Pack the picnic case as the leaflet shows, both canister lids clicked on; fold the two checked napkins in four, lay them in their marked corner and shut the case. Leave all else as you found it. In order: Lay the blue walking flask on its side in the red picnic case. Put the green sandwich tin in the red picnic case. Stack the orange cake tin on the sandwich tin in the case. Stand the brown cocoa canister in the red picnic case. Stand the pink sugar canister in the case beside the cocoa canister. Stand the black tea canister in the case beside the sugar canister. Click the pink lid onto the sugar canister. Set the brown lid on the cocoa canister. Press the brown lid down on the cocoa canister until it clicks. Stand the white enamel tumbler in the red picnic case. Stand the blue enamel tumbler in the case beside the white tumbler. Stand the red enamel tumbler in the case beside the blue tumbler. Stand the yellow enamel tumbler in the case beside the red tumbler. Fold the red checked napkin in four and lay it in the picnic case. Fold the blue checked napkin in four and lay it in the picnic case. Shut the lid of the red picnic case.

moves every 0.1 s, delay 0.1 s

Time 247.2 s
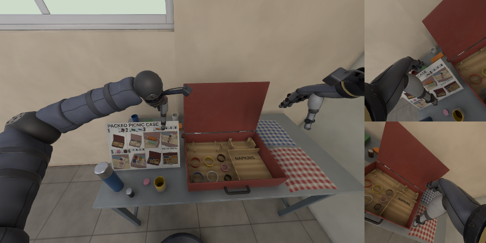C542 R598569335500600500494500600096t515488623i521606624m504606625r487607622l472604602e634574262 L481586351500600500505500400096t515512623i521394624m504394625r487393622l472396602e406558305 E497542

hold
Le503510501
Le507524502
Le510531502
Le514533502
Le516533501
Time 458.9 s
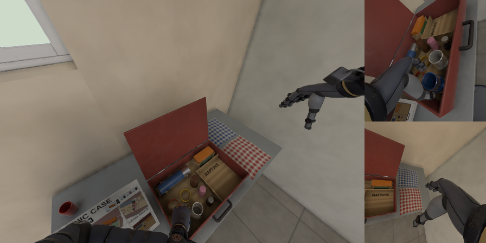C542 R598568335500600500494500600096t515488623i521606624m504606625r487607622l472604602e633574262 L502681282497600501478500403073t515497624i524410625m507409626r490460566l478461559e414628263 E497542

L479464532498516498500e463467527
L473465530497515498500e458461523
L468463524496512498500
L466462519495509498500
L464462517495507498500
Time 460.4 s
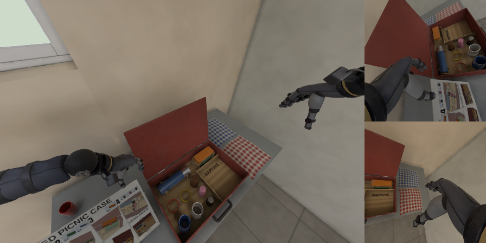C542 R598568335500600500494500600096t515488623i521606624m504606625r487607622l472604602e634574262 L441631308502599486451489414073t515497624i524410625m507409626r490460566l478461559e363566245 E497542

L446501497503487503500
L446503497504485503500
L448504497504484503500
L451506496503482502500
L455508497502481502500
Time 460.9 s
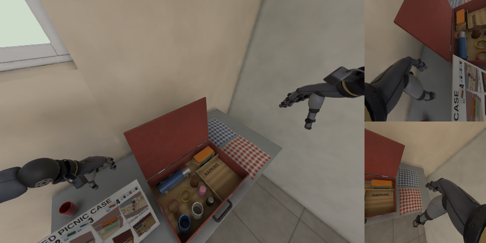C542 R598568335500600500494500600096t515488623i521606624m504606625r487607622l472604602e634574262 L413632307500600493476493403073t515497624i524410625m507409626r490460566l478461559e362554224 E497542

L460509497502481502500
L465510496502482501500e502496487
L467511496502482501500
L470510497501481501500
L472511496501481501500
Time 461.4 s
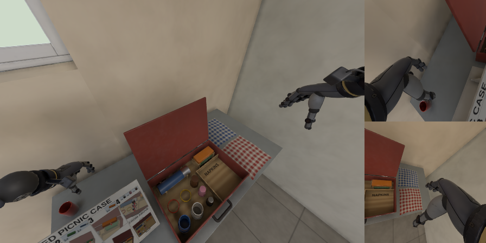C542 R598568335500600500494500600096t515488623i521606624m504606625r487607622l472604602e634574262 L392637305500600497511497401073t515497624i524410625m507409626r490460566l478461559e363551218 E497542

L473512496501481501500
L474513496501481500500
L475514496501481500500
L474515496501481501500
L474517495501482501500
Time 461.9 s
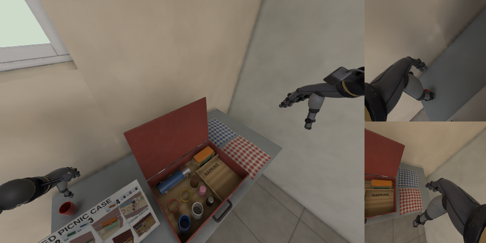C542 R598568335500600500494500600096t515488623i521606624m504606625r487607622l472604602e634574262 L378644303501600498545498411073t515497624i524410625m507409626r490460566l478461559e363552219 E497542

L474520495501482501500
L474523494500481500500
L474526493500481500500
L473531493500481501500
L474536492501481501500
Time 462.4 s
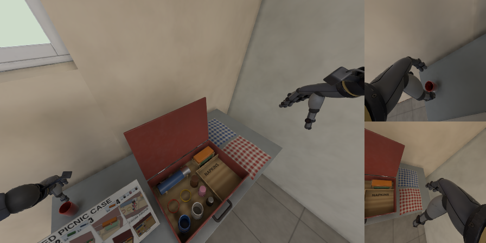C542 R598568335500600500494500600096t515488623i521606624m504606625r487607622l472604602e634574262 L365655300500600499571499429073t515497624i524410625m507409626r490460566l478461559e362555223 E497542

L474541490500481500500
L474544490500482500500
L478542491500485500500
L484538493500489501500
L490533495500494501500
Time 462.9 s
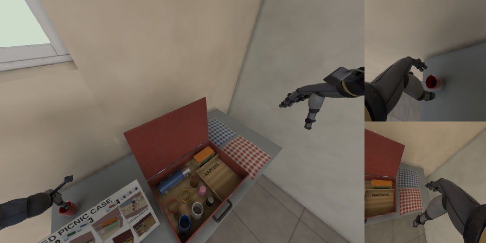C542 R598568335500600500494500600096t515488623i521606624m504606625r487607622l472604602e634574262 L351679295500600500591500458073t515497624i524410625m507409626r490460566l478461559e363568238 E497542

L495529497
L497523498500499500500e504513514
L498517499
L499510500
hold
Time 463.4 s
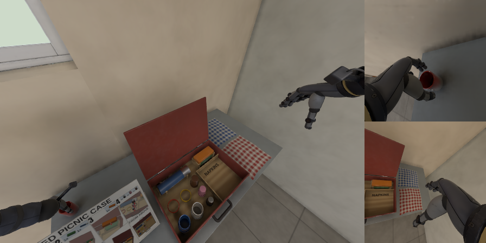C542 R598568335500600500494500600096t515488623i521606624m504606625r487607622l472604602e634574262 L348692293500600500592500462073t515497624i524410625m507409626r490460566l478461559e364575244 E497542

hold
hold
Lt500496500i500504500m500504500
Lt500495500i500505500m500505500
Li500505500m500505500
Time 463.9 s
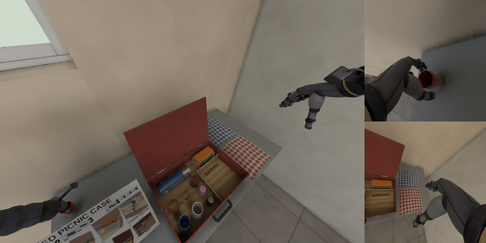C542 R598568335500600500494500600096t515488623i521606624m504606625r487607622l472604602e634574262 L348692293500600500592500462069t515496624i524412625m506411626r490460566l478461559e364575244 E497542

Lt500496500i500505500m500505500
Lt500496500i500505500m500505500
Lt500496500i500505500m500505500
Lt500496500i500505500m500505500
Lt500496500i500505500m500505500
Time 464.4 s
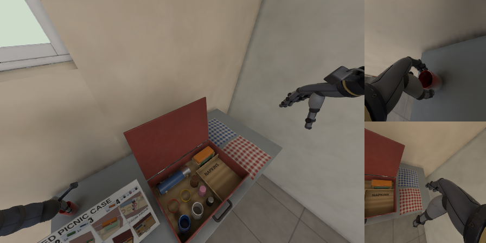C542 R598568335500600500494500600096t515488623i521606624m504606625r487607622l472604602e634574262 L348692293500600500592500462055t515489624i524420625m506419626r490460566l478461559e364575244 E497542

Lt500496500i500505500m500506500
Lt500501500i500501500m500501500
Lt500493500i500502500m500503499r500500499
Lt501485498i499505499m500506498r500500497l501499498
Lt501479497i499508499m500508498
Lt501481497i499509499m500509498r500500497l501499497
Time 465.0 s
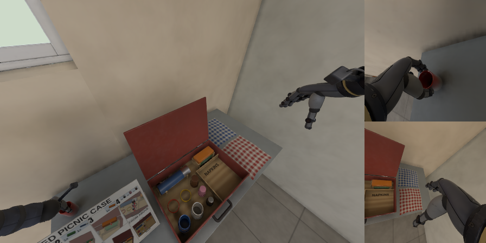C542 R598568335500600500494500600096t515488623i521606624m504606625r487607622l472604602e634574262 L348692293500600500592500462049t515486624i524423625m506423625r490460564l479461558e364575244 E497542

Lt501480497i499511498m500511497r500500497
Ll500500498
Lr500500497l500500498
L500498500l500500498
L500487500i499510499r500500497l500499498
L501473501500501500500
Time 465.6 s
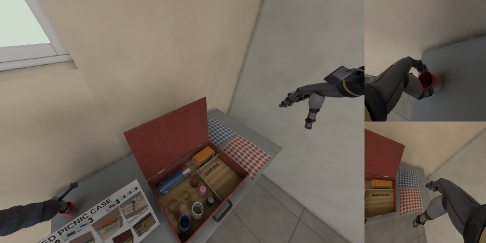C542 R598568335500600500494500600096t515488623i521606624m504606625r487607622l472604602e634574262 L348691293500600500592500462048t515486624i524424625m507423625r491460559l479460554e365575244 E497542

L506459503500504500500r499499498l500499498
L513451505500509500500
L519448508500514500500
L523451510500518500500t502480497r500499499l500499499
L525455511500519500500
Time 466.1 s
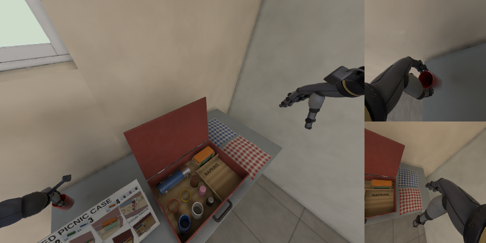C542 R598568335500600500494500600096t515488623i521606624m504606625r487607622l472604602e634574262 L356665297500600500583500444048t515486624i524424626m507423625r490459557l478459552e362559229 E497542

L526459510500520499500
L527464509500520499500r500498499
L528469507499519499500
L529473507499519499500
L530476507499520498500
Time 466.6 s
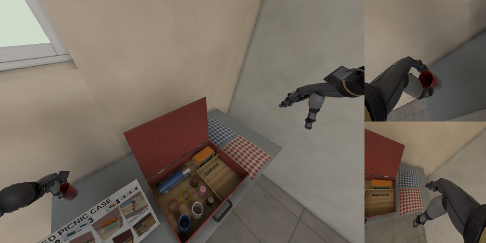C542 R598568335500600500494500600096t515488623i521606624m504606625r487607622l472604602e634574262 L371646302500600499558499418048t515486624i524424626m507423625r490457556l478458551e363552219 E497542

L530478506499520498500
L530480506499519498500
L530482506499519499500e500500495
L531483505499519499500
L531482505499519498500
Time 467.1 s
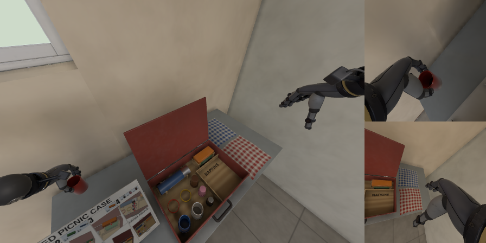C542 R598568335500600500494500600096t515488623i521606624m504606625r487607622l472604602e634574262 L387636305502600497525496403048t515486624i524424626m507423625r490457556l478458551e363551216 E497542

L531483505499519498500
L532483506499520498500
L533483506499520498500
L535483506499519498500
L537484507499519499500
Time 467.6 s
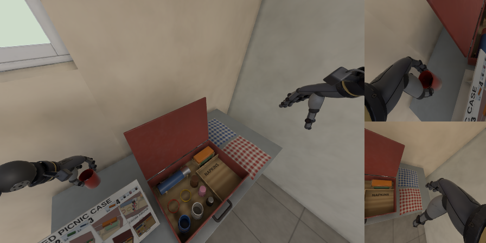C542 R598568335500600500494500600096t515488623i521606624m504606625r487607622l472604602e634574262 L405627308503600493489494401048t515486624i524424626m507423625r490457556l478458551e362552220 E497542

L543484508499519499500
L548485509499519498500
L552488510499517498500
L554490510498514499500
L555494510498510500500
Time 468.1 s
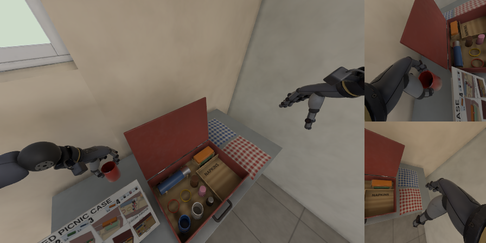C542 R598568335500600500494500600096t515488623i521606624m504606625r487607622l472604602e634574262 L431620313503599490457492410048t515486624i524424626m507423625r490457556l478458551e362562239 E497542

L555497510499507500500
L555502509500505499500e519522556
L554508507500503499500e524522554
L551517502501501500500e527524548
L547527497501498501500
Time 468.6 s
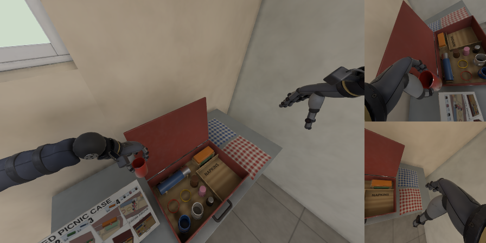C542 R598568335500600500494500600096t515488623i521606624m504606625r487607622l472604602e634574262 L460623317502599489450491414048t515486624i524424626m507423625r490457556l478458551e372575268 E497542

L540536493502495501500
L533542490504493500500
L527546486504492500500
L524548484504491501500
L522549485504490501500e528541499
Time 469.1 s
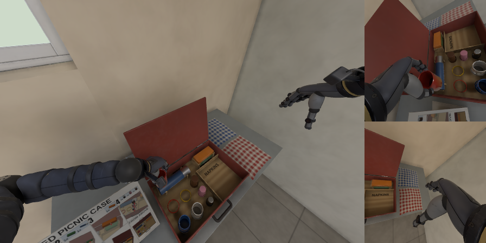C542 R598568335500600500494500600096t515488623i521606624m504606625r487607622l472604602e634574262 L478646311501600494461495408048t515486624i524424626m507423625r490457556l478458551e387596277 E497542

L522549485505490501500e529539496
L519549484504488501500
L516549483503486501500
L511549481502484501500
L506545481501483501500e524529481
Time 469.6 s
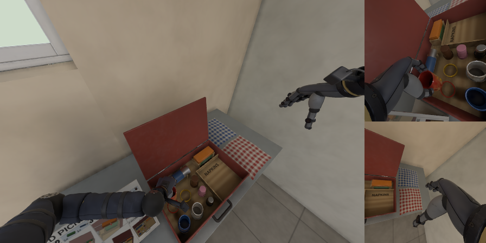C542 R598568335500600500494500600096t515488623i521606624m504606625r487607622l472604602e633574262 L487673302500600500485500401048t515486624i524424626m507423625r490457556l478458551e402617270 E497542

L503533487500487500500
L501520494500492500500
L500509498
hold
L499500500500500500500
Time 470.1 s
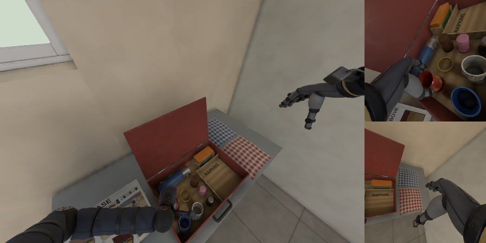C542 R598568335500600500494500600096t515488623i521606624m504606625r487607622l472604602e633574262 L488683299500600500499500400048t515486624i524424626m507423625r490457556l478458551e408622266 E497542

hold
hold
L500502499500500499500
L499504499
L499505499500500499500
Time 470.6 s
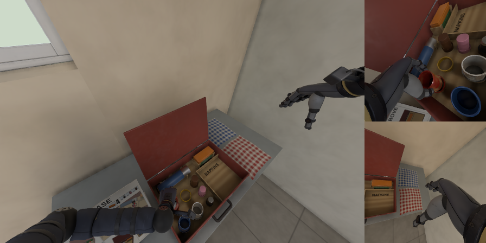C542 R598568335500600500494500600096t515488623i521606624m504606625r487607622l472604602e633574262 L488684298501600500499500400048t515486624i524424626m507423625r490457556l478458551e407623265 E497542

L500505500
L500505500t503480497m499510498
L500505500
L500505500
L500505500
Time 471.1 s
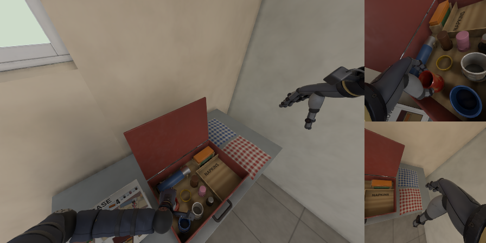C542 R598568335500600500494500600096t515488623i521606624m504606625r487607622l472604602e633574262 L488687299502600500499500400048t516486625i524424626m506424625r490457556l478458551e407623265 E497542

L500505500
L500505500
L500505499t500480497m500509498
L500506499
hold
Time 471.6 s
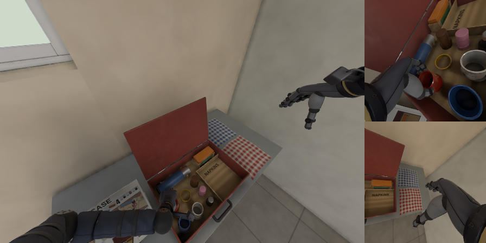C542 R598568335500600500494500600096t515488623i521606624m504606625r487607622l472604602e634574262 L488690298502600500499500400048t516486625i524424626m506424625r490457556l478458551e408624264 E497542

L500500500
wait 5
Lt500481497
L499500500t500491499i499505499m500504499
Lt500501500i500499500m500499500
Lt500502500i500498500m500498500
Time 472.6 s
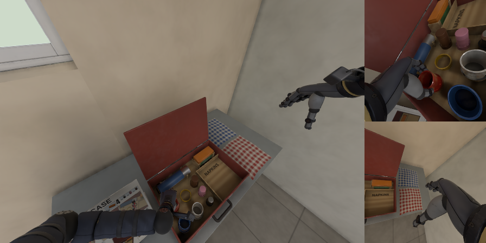C542 R598568335500600500494500600096t515488623i521606624m504606625r487607622l472604602e633574262 L488690298502600500499500400049t515487624i524424625m506423626r490457556l478458551e408624264 E497542

Lt500502500i500497500m500497500
Lt500503500i500496500m500496500
Lt500507500i500491500m500491500r500502502l500501502
Lt500506500i500491500m500492500r500501504
Lr500502507l501502506
Lt500501500l500501503
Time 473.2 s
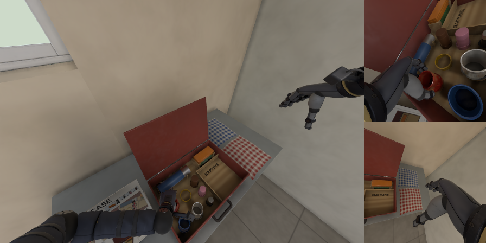C542 R598568335500600500494500600096t515488623i521606624m504606625r487607622l472604602e634574262 L488690298502600500499500400067t515495625i524413626m506413626r490458559l478459553e408624264 E497542

Lr500500504
L500491500r500500502l501501503
L500476500500501500500r500500502
L500467501500503500500
L500466502500507501500r500501501l500500502e491488512
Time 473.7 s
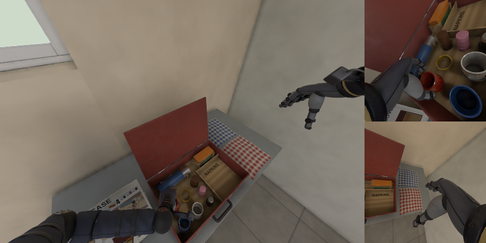C542 R598568335500600500494500600096t515488623i521606624m504606625r487607622l472604602e633574262 L488683298502600500498500400069t515495625i524411626m506412626r490459565l479461558e406622265 E497542

L500470502500510501500r500501501l500500501e490486514
L499474502500512501500
L500482502500509501500
L500492501
L500498500500501500500
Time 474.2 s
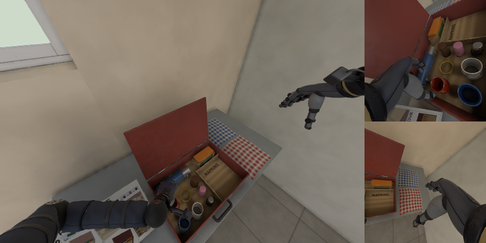C542 R598568335500600500494500600096t515488623i521606624m504606625r487607622l472604602e634574262 L488670300500600500482500402069t515495625i524411626m506412626r490460566l479461560e402617270 E497542

L500500499
hold
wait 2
L500501500
hold
hold
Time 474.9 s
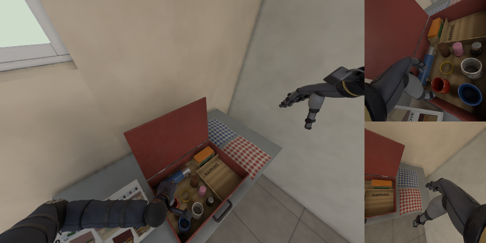C542 R598568335500600500494500600096t515488623i521606624m504606625r487607622l472604602e634574262 L488670300500600500482500402069t515495625i524411626m506412626r490460566l479461560e402617270 E497542

hold
B496500500
B484500500
B469500500
B456500500
L501497493 B447500499
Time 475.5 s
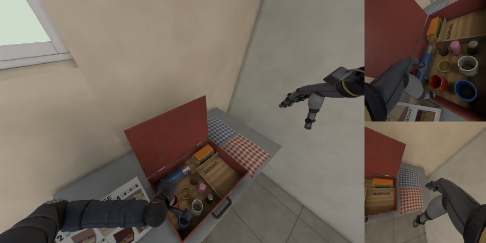C542 R598569334500600499494501600096t515488623i521606624m504606625r487607622l472604602e634574257 L488670298500600499482499402069t515495625i524411626m506412626r490460566l479461560e402616264 E497542

B442500499
B443500499
B448500500
B457500500
B470500500
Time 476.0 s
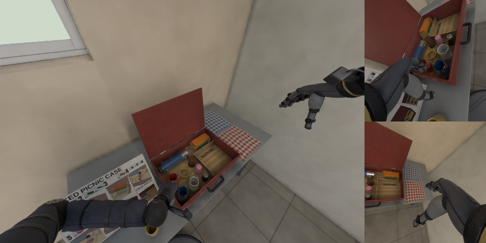C542 R598568335500600500494500600096t515488623i521606624m504606625r487607622l472604602e634574261 L488670300500600501482500402069t515495625i524411626m506412626r490460566l479461560e402617269 E497542

B485500500
hold
hold
hold
hold
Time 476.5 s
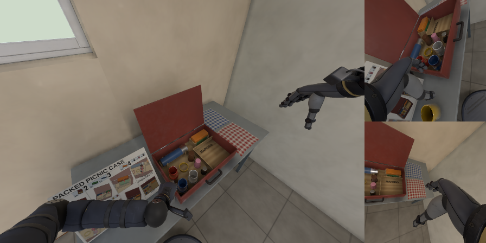C542 R598568334500600500494500600096t515488623i521606624m504606625r487607622l472604602e634574261 L488670299500600500482500402069t515495625i524411626m506412626r490460566l479461560e402617269 E497542

hold
hold
hold
hold
hold
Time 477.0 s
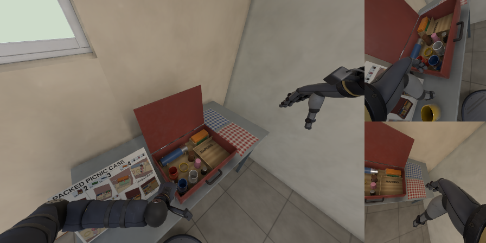C542 R598568335500600500494500600096t515488623i521606624m504606625r487607622l472604602e634574263 L488670300500600500482500402069t515495625i524411626m506412626r490460566l479461560e402617271 E497542

L491504495t500502500i500498500m500497500
L482507488
L472512482
L465515480
L463517480e469484477
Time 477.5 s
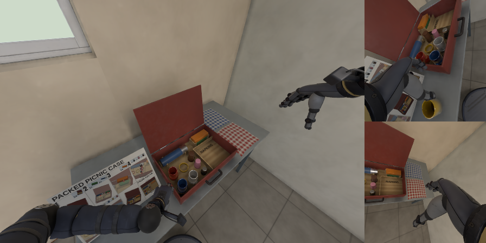C542 R598568335500600500494500600096t515488623i521606624m504606625r487607622l472604602e633574262 L479674294500600500481500402072t515497625i524410626m506409626r490460566l479461560e392614262 E497542

L466518481e474484479
L474520485e482489482
L482523488e490496486
L489524493e497501492
L494524496
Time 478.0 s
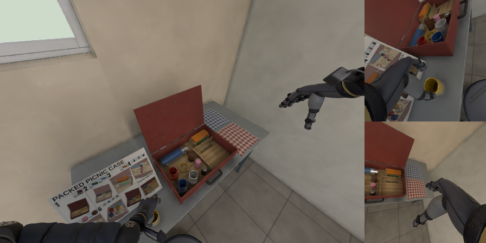C542 R598568335500600500494500600096t515488623i521606624m504606625r487607622l472604602e634574262 L465685286500600500481500402073t515497625i524410626m506409626r490460566l479461560e384609253 E497542

L497519499
L498513499
L499507499
L500502500
hold
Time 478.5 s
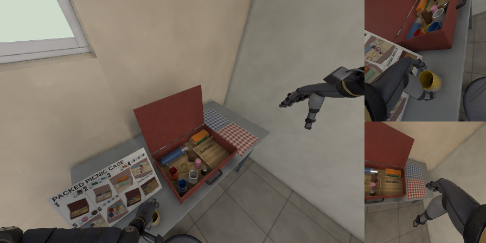C542 R598568335500600500494500600096t515488623i521606624m504606625r487607622l472604602e634574262 L463693285500600500481500402073t515497625i524410626m506409626r490460566l479461560e385611252 E497542

hold
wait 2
Lt500496500i500504500m500505500
hold
Lt500496500i500504500m500505500
Lt500496500i500504500m500505500
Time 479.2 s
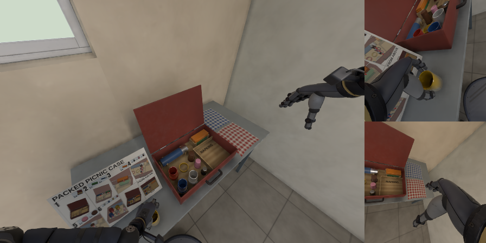C542 R598568335500600500494500600096t515488623i521606624m504606625r487607622l472604602e634574262 L464692285500600500481500402065t515493625i524413626m506414626r490460566l479461560e385611252 E497542

Lt500496500i500504500m500505500
Lt500496500i500505500m500505500
Lt500496500i500505500m500505500
Lt500496500i500505500m500505500
Lt500496500i500505500m500506500
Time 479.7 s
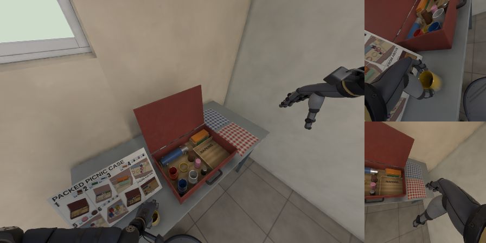C542 R598568335500600500494500600096t515488623i521606624m504606625r487607622l472604602e634574262 L464692285500600500481500402052t515488625i524421626m506422626r490460566l479461560e385611252 E497542

Lt500501500i500505500m500502500
Lt500497500i500501500m500502499
Lt500488499i499503499m500504498r500500498l500500498
Lt501480498i499506499m500507498r500500497
Lt501480497i499508499m500509498r500500497l501500497
Lt501480497i499510499m500511498r500500497
Li499511499r500500497l501499497
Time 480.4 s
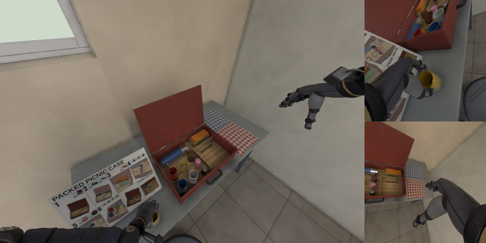C542 R598568335500600500494500600096t515488623i521606624m504606625r487607622l472604602e634574262 L463693285500600500482500402048t516486625i524422625m506423625r490460563l479461557e385611252 E497542

Lr500500497
Lm500511497r500500497l500500498
Li499510498r500499497l500500498
L500494500
L500483501
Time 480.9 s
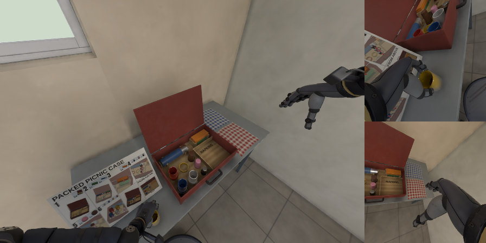C542 R598568335500600500494500600096t515488623i521606624m504606625r487607622l472604602e634574262 L464692285500600500482500402048t516486625i524423626m506424625r490460559l479460554e385611252 E497542

L502471508r499499498l500499499
L507464518500499500500e497490515
L511463527e502492521
L513466534501499499500r500498499l500499499e506494524
L515469537501498499500
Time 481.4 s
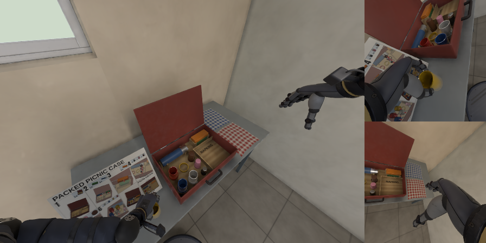C542 R598568335500600500494500600096t515488623i521606624m504606625r487607622l472604602e634574262 L467676294500600501483501402048t516486625i524424625m506424625r490458556l478459552e385607260 E497542

L516469537
L517471537501498500500
L518475539501498500500
L520481541500497500500e522498531
L522488543500497500500e527499531
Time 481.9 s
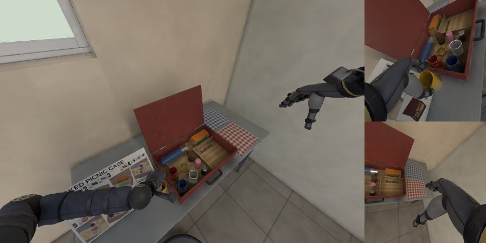C542 R598568335500600500494500600096t515488623i521606624m504606625r487607622l472604602e634574262 L476661315501600502486502401048t516486625i524424625m506424625r490457556l478458551e394606275 E497542

L525496543500497501500e531502529
L526502542500496501500e535504526
L527507541500496500500e536504523
L527510540500497500500
L527511540500498500500
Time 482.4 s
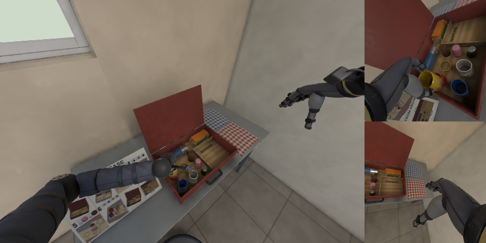C542 R598568335500600500494500600096t515488623i521606624m504606625r487607622l472604602e633574262 L489661338500600501493501400048t516486625i524423625m506424625r490457556l478458551e412607289 E497542

L527513539500498500500
L524518534
L518524525
L510529515e522505501
L505533506e516507497
